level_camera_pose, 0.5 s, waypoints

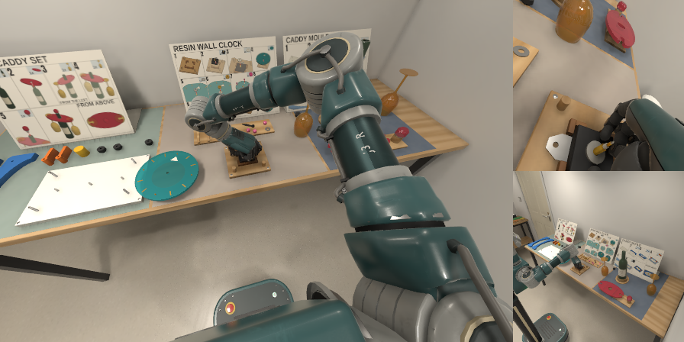R -39 467 421, 2 100 5, 100 -2 -1, 20, tips 17 22 106, 17 71 108, 6 43 74, -10 41 66, -21 40 59. Base. Head -14 53. Camera 492, 0 80 60, 100 0 0
R490617355502600505600498499020t500500500i500500500m500500500r500500500l500500500 B500500500 E500500

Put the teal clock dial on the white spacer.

R490609355502600505600498500020 E501500
